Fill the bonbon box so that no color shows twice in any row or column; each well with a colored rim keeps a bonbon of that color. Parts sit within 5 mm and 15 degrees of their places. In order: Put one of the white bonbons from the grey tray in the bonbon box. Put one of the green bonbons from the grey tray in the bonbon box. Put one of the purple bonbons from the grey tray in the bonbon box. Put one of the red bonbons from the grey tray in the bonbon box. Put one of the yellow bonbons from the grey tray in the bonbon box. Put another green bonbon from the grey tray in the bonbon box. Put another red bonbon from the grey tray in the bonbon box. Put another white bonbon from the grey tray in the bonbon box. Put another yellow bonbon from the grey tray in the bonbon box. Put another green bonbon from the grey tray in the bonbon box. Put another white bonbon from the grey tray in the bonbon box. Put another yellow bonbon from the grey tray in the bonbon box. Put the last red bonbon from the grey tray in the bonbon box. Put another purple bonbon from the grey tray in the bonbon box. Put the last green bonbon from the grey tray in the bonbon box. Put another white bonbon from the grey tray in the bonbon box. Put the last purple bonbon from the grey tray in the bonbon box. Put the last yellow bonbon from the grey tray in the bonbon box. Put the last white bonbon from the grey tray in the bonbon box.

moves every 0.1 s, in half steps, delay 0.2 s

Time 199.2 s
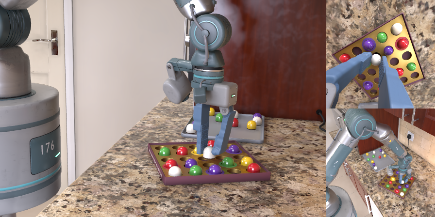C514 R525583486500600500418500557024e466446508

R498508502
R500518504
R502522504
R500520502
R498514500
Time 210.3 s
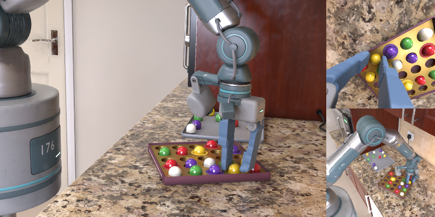C514 R538587478499600500417499557029e474456503

R502456582500492500500
R502474602500492500497
R502488610500494500500
R501494612500494500500
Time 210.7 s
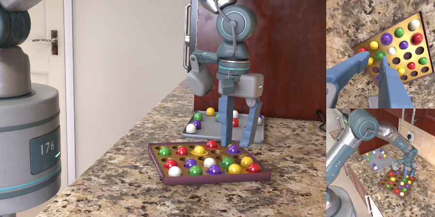C514 R538577488500600500416500554029e470449510

R501496612500492500500
R499498612502492500500
R500498610502492500500
R500498610502492500500
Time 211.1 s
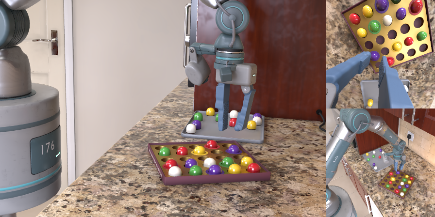C514 R539576512500600499413500549026e470446522

R500498610502492500500
R502498610502492500500
R502498610502494500500
R502498610502494500500
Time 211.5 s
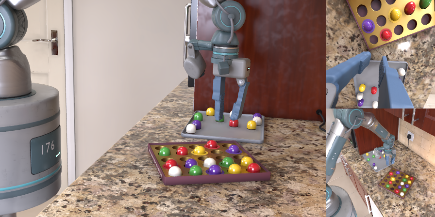C514 R540576536500600500410500544026e470446534

R500496608500492500500
R500496608500492498500
R500500608502492500500
R502504604502494500500
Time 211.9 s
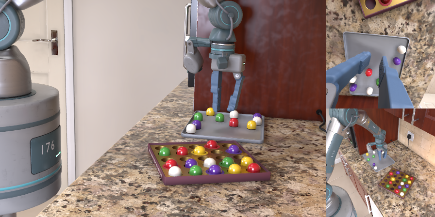C514 R541576560500600499408500539026e471448547

R501512592502494500500
R498518574502494498500
R498524546
R498524520
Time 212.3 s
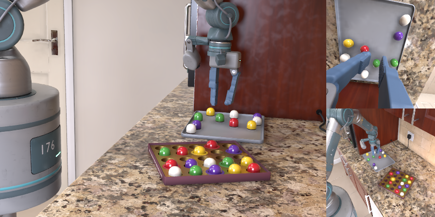C514 R542578583499600499406500535026e472453558

R498516504
R498504500
hold
hold
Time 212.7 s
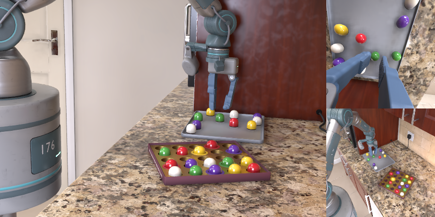C514 R542583589500600500406500533026e473457562

hold
hold
R496496496
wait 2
R498496498
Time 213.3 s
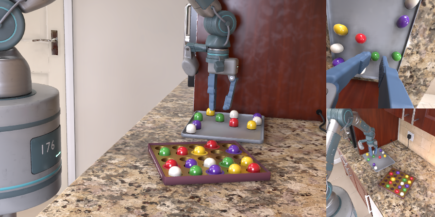C514 R542583589500600500406500533026e473457562

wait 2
R500500500
R504504502
R504512502
R500520502
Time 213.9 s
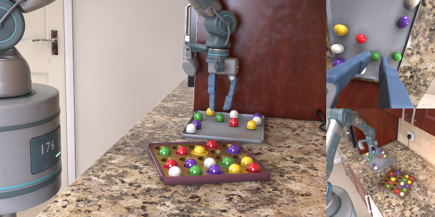C514 R542583589500600500406500533026e473457562

R496524500
R498520500
R498512498
R500506498
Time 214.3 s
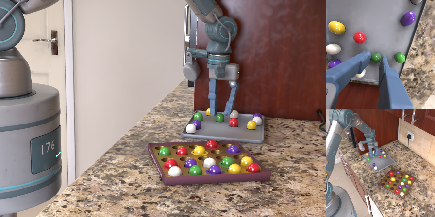C514 R543588590500600500406500533026e475460563

hold
R498498498
R498496498500500500497
hold
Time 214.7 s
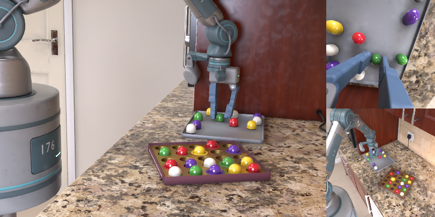C514 R543589590500600500406500533026e476461563

hold
hold
hold
hold
hold
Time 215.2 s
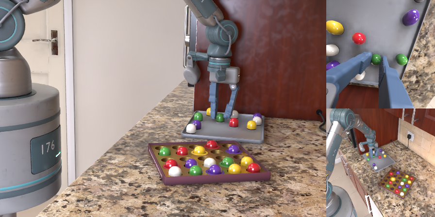C514 R543589589500600500406500533024e476461563

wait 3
R498478500
R496458496
R498440476
R498438450
R498454418
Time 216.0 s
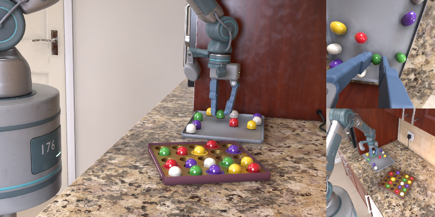C514 R543585589500600500406500533024e475459563

R500474396
R499488386
R499494384
R499498384
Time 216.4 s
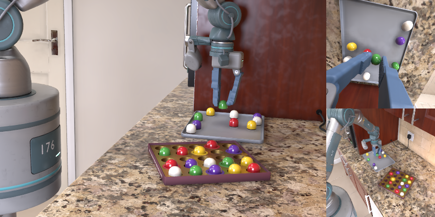C514 R543576574500600500406500533024e472451553

R499498384
R499496384
R499496386
R499498386
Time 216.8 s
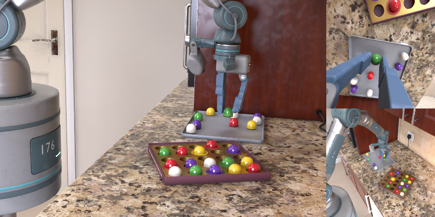C514 R543576549500600500406500533024e472448541

R499498384500500500500
R499500384
R499504388
R500510402
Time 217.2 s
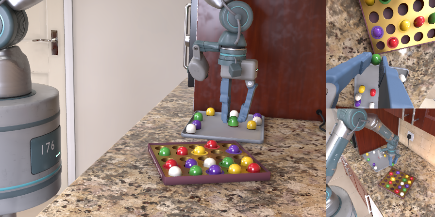C514 R543576524500600501406500533024e472448528

R500516420
R498524450
R498528476
R499516492
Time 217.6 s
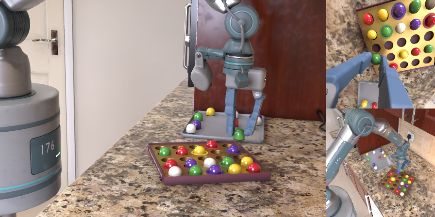C514 R543578503500600501406499533024e473451517

hold
R498498502
hold
hold
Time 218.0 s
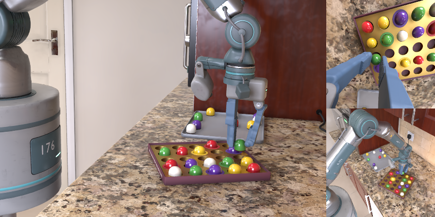C514 R543582500500600500406500533024e475453515

hold
hold
R498498502
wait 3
R500508502
R502518504
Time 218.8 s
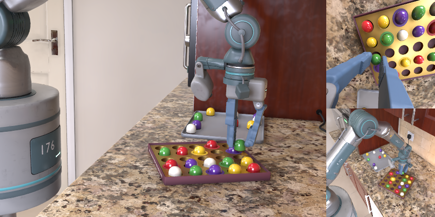C514 R543583500500600500406500533024e475453515

R502524504
R500520502
R498512500
R498506500500500500506
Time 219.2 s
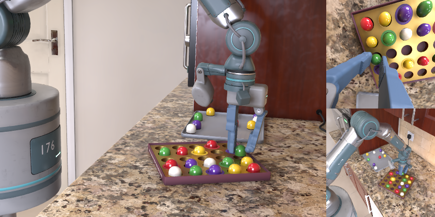C514 R544587501500600500406500533024e477455515

hold
hold
hold
hold
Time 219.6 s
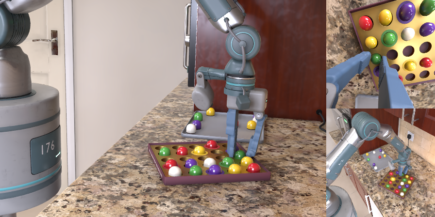C514 R544589501500600500406499533030e478457515

hold
R498480500
R498460504
R504446522
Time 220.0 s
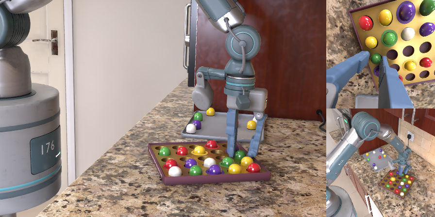C514 R544588501500600500406499533030e478457515

R510446547
R520458574
R525474594500500500497
R530486605
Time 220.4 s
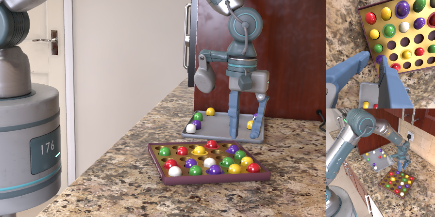C514 R546578507500600500406500533030e474452518

R530494607
R530498605
R528498604
R528498604
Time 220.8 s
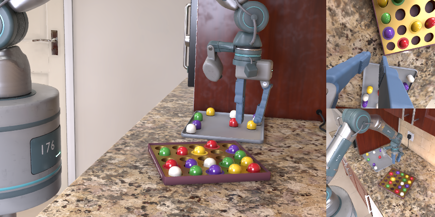C514 R553576529500600500406500533027e476453530

R526498604
R528498602
R528498602
R528500600
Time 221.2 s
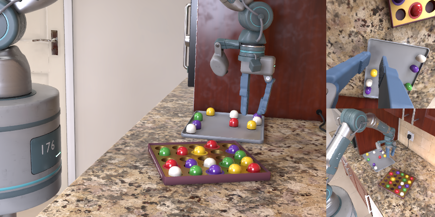C514 R560576552499600500406500533027e480458541

R527504598
R523510586
R519518570
R511524541
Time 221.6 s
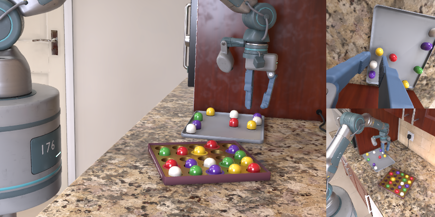C514 R566577574499600500406499533027e484467552

R503526518
R500514504
hold
hold
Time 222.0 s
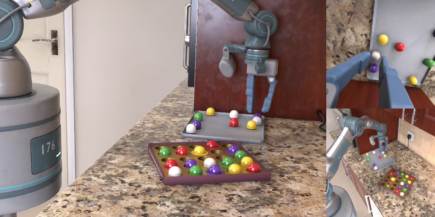C514 R569583582499600500406499533027e486474558

hold
R496498498
hold
R498504500
R500514500
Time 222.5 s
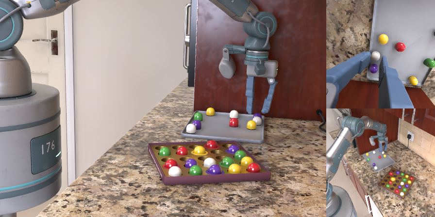C514 R569583582500600501406500533027e487475558

R498524500
R498524498
R498518498
R500510498
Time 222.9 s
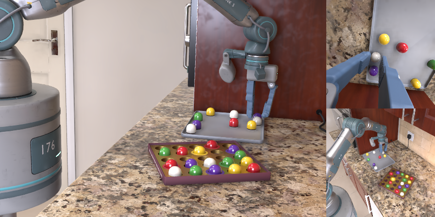C514 R569587582500600500406500533027e488477558

R500504498
hold
hold
R496496498500500500497
